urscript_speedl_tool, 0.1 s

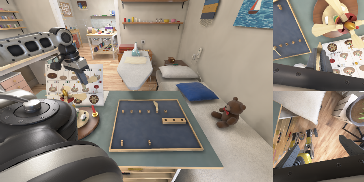R 405 84 -166, 0 100 0, 64 0 -77, 110. L -264 261 473, 8 99 14, -88 1 48, 11. Base. Head 50 34. Camera 537, 0 56 83, 100 0 0

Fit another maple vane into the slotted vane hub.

speedl(in_tool([0.000, 0.000, 0.000, 0.00, 0.00, 0.00]), a=5) # right
rq_move(0) # right
speedl(in_tool([0.113, 0.156, -0.092, 0.05, -0.02, 0.22]), a=5) # left
rq_move(254) # left
set_base([0.000, 0.000, 0.00])
set_head([0.00, 0.00])
